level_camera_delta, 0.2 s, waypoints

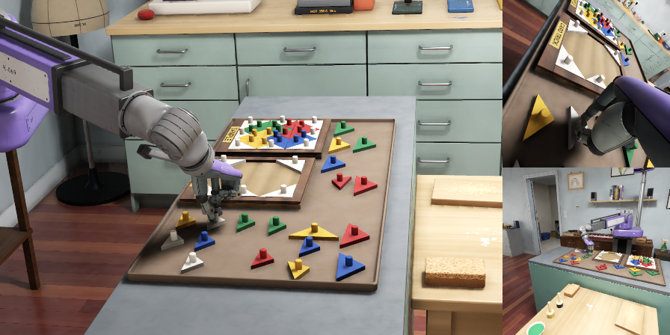R -111 658 1439, 0 100 0, 51 0 86, 0, tips 15 39 122, 16 62 122, 6 34 82, -9 30 74, -17 31 64. Base. Camera 688, -2 37 93, 100 6 0

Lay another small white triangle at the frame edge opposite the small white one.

R500488501501500500501t500507498i501494499m500499496r500499496l501500496 B500500500
